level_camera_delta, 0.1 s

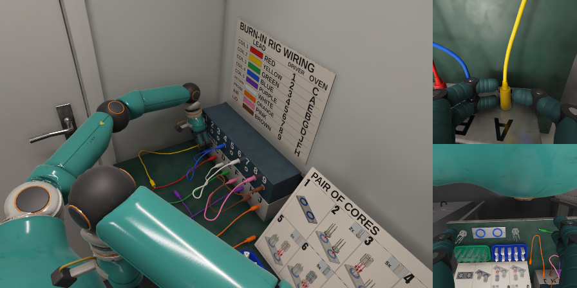R -108 514 231, 0 100 0, -52 0 85, 126, tips 0 -75 146, 12 74 147, -12 74 147. L -13 804 939, 19 98 -5, -44 13 89, 16, tips 0 17 129, 12 -16 130, -12 -16 130. Base. Camera 840, 4 64 76, 100 -6 0

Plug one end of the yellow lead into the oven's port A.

L500500500500500500503t500501500i500499500m500499500
